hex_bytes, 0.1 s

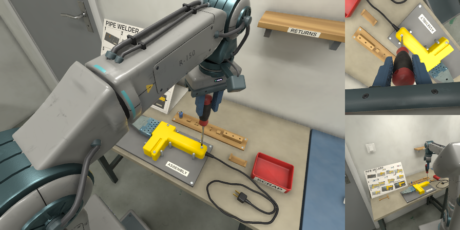R 78 342 330, -1 100 0, -94 -1 -33, 32. Camera 567, -2 74 67, 100 3 0

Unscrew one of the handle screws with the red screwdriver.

8037FF8068067FBADECA8
